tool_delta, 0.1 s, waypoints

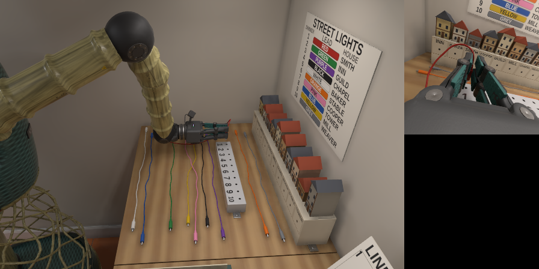R 91 615 949, 100 1 7, 7 1 -100, 9. Base. Camera 718, 1 55 83, 100 -1 0

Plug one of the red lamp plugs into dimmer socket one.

R499500499500499500491 B500500500
